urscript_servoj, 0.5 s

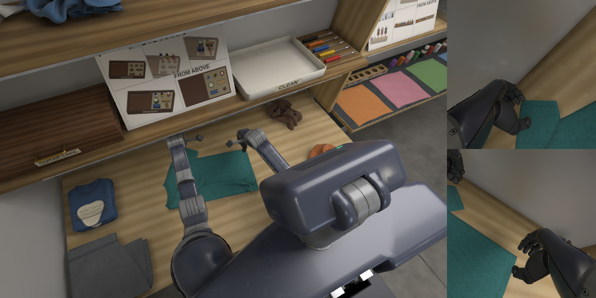R joints 3 22 -17 88 -10 -76 27, 561 -152 99, -1 0 -100, 98 -21 0, 36, tips 15 21 124, 21 72 125, 4 73 125, -12 73 122, -28 75 109. L joints -7 49 0 37 4 -49 -6, 706 107 55, 0 0 -100, -98 20 0, 36, tips 15 -21 124, 21 -73 125, 4 -72 125, -13 -73 122, -28 -75 109. Torso joints 676. Base. Camera 4 195 1063, 50 -22 -84, -42 -91 -1
servoj([0.0440, 0.3882, -0.3050, 1.5396, -0.1775, -1.3322, 0.4702]) # right
rq_move(158) # right
set_thumb([0.015, 0.021, 0.124]) # right
set_index([0.021, 0.072, 0.125]) # right
set_middle([0.004, 0.073, 0.125]) # right
set_ring([-0.012, 0.073, 0.122]) # right
set_little([-0.028, 0.075, 0.109]) # right
servoj([-0.1267, 0.8619, 0.0018, 0.6446, 0.0628, -0.8600, -0.1053]) # left
rq_move(158) # left
set_thumb([0.015, -0.021, 0.124]) # left
set_index([0.021, -0.073, 0.125]) # left
set_middle([0.004, -0.072, 0.125]) # left
set_ring([-0.013, -0.073, 0.122]) # left
set_little([-0.028, -0.075, 0.109]) # left
set_torso([0.676])
set_base([0.000, 0.000, 0.0000])

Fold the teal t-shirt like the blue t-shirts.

servoj([0.0449, 0.3819, -0.3057, 1.5501, -0.1794, -1.3352, 0.4696]) # right
set_thumb([0.015, 0.020, 0.124]) # right
set_ring([-0.013, 0.073, 0.122]) # right
set_little([-0.027, 0.075, 0.109]) # right
servoj([-0.1281, 0.8535, 0.0012, 0.6613, 0.0611, -0.8671, -0.1026]) # left
set_index([0.022, -0.073, 0.125]) # left
set_base([0.026, -0.002, 0.0000])
